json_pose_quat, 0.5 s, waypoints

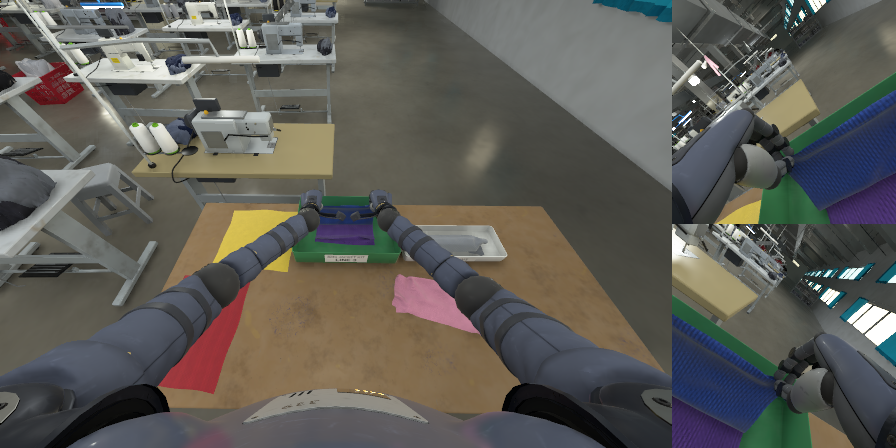R 730 -147 125, 43 0 -90, 90 0 43, 0, tips 15 45 122, 21 58 125, 4 57 124, -12 54 122, -27 56 110. L 731 70 125, 43 0 -90, -90 0 -43, 0, tips 16 -44 122, 20 -57 125, 4 -54 124, -12 -52 122, -28 -54 110. Base. Head 0 52. Camera 125 0 785, 61 0 -79, 0 -100 0
{"right": {"position": [0.730, -0.147, 0.125], "rotation": [0.156, 0.688, 0.691, 0.157], "gripper": 0.000, "thumb": [0.015, 0.045, 0.122], "index": [0.021, 0.058, 0.125], "middle": [0.004, 0.057, 0.124], "ring": [-0.012, 0.054, 0.122], "little": [-0.027, 0.056, 0.110]}, "left": {"position": [0.731, 0.070, 0.125], "rotation": [0.157, -0.691, 0.689, -0.155], "gripper": 0.000, "thumb": [0.016, -0.044, 0.122], "index": [0.020, -0.057, 0.125], "middle": [0.004, -0.054, 0.124], "ring": [-0.012, -0.052, 0.122], "little": [-0.028, -0.054, 0.110]}, "base": [0.000, 0.000, 0.000], "head": [-0.002, 0.909]}

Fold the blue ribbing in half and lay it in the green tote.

{"right": {"position": [0.696, -0.147, 0.091], "rotation": [0.153, 0.688, 0.692, 0.155], "thumb": [0.017, 0.057, 0.117], "index": [0.020, 0.048, 0.122], "middle": [0.004, 0.056, 0.123], "ring": [-0.012, 0.056, 0.122]}, "left": {"position": [0.697, 0.070, 0.090], "rotation": [0.155, -0.691, 0.690, -0.153], "thumb": [0.017, -0.057, 0.116], "index": [0.020, -0.046, 0.121], "middle": [0.004, -0.052, 0.123]}, "base": [0.000, 0.000, -0.001]}
